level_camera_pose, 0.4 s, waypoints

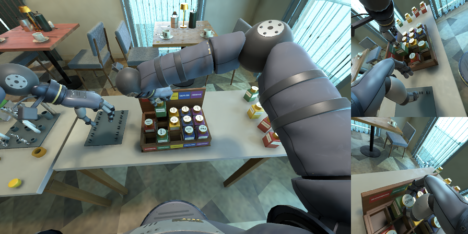R -69 389 408, -6 98 18, 70 -9 71, 30, tips 15 24 124, 24 68 125, 7 68 125, -10 42 56, -22 42 51. L -270 378 292, 0 100 0, -90 0 -44, 42, tips 15 -18 125, 24 -75 125, 7 -76 126, -10 -40 66, -21 -39 60. Base. Head -5 51. Camera 552, 0 78 63, 100 0 0
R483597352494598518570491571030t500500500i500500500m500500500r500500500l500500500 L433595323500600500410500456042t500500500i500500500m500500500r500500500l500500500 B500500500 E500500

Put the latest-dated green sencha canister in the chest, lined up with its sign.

R483602352494598518570491571015t501511498i499495499m500494498 Li500501500 E501499
